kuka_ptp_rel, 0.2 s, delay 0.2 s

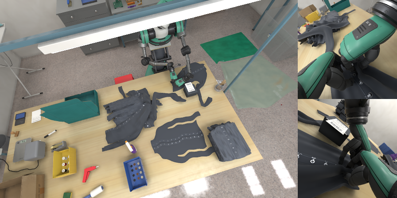R joints 44 8 -50 95 -8 -75 51, 588 33 20, 24 2 -97, 97 3 24, 0, tips 15 40 123, 16 55 125, 7 45 62, -10 43 56, -22 42 51. L joints 74 4 -34 33 72 -85 -62, 620 37 19, -23 -7 -97, -18 98 -3, 16, tips 15 -25 125, 15 -69 125, 6 -43 74, -10 -40 66, -21 -39 59. Torso joints 179. Base. Camera 1425 -381 1450, -44 3 -90, 24 97 -8

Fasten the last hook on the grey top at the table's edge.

R: PTP_REL {A1 -0.53, A2 0.18, A3 -0.12, A4 0.88, A5 -0.51, A6 -0.56, A7 0.47}
L: GRIP(18.0)
